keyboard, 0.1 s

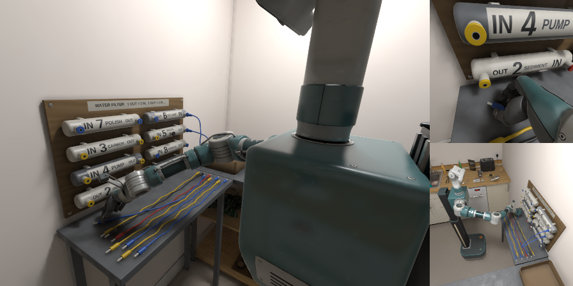R -394 477 627, -46 84 -27, -46 3 89, 11, tips 15 28 125, 15 65 126, 6 44 75, -10 40 66, -22 39 60. Base. Camera 505, 1 27 96, 100 -5 0

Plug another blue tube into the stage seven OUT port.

> f4
